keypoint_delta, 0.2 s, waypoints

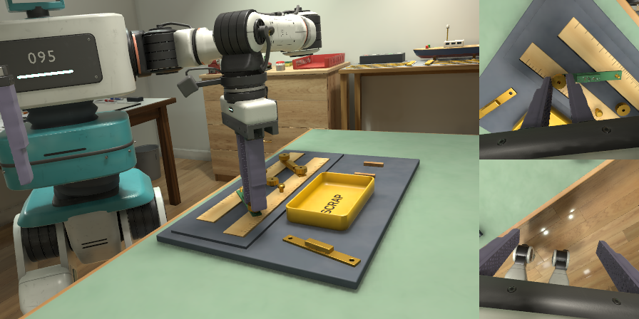R -346 137 446, 0 100 0, -96 0 -29, 128. L 0 259 604, 0 100 0, -32 0 95, 23. Base. Camera 307, -3 30 95, 100 10 0

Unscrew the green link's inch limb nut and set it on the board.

R500499500 L499499499499500472501500527 B500500500
